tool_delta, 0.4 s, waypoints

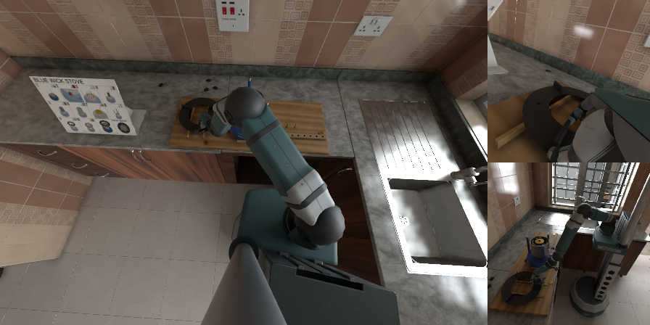R -244 771 546, -48 87 7, -17 -18 97, 28, tips 18 18 125, 14 77 125, 6 44 66. Base. Head 12 67. Camera 831, 0 92 39, 100 0 0

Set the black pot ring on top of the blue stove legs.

R491502493504486486485t498522495i503479495m500500497 B500500500
